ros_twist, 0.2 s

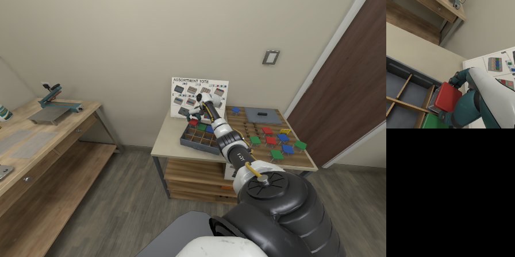R 572 -492 76, 1 1 -100, 92 38 1, 47, tips 15 15 125, 24 77 126, 7 78 125, -10 41 63, -22 40 56. Base. Head -40 43. Camera 63 -59 661, 55 -46 -70, -64 -77 1

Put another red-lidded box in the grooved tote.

twist: {linear: {x: -0.006, y: 0.001, z: -0.005}, angular: {x: -0.16, y: -0.06, z: 0.02}}
gripper: {position: 0.032}
thumb: {thumb_x: 0.001, thumb_y: -0.005, thumb_z: 0.001}
index: {index_x: 0.000, index_y: 0.000, index_z: 0.000}
middle: {middle_x: 0.000, middle_y: 0.000, middle_z: 0.000}
ring: {ring_x: 0.000, ring_y: 0.000, ring_z: 0.000}
little: {little_x: 0.000, little_y: 0.000, little_z: 0.000}
cmd_vel: {linear: {x: 0.000, y: 0.000}, angular: {z: 0.00}}
head: {pan: 0.00, tilt: 0.00}
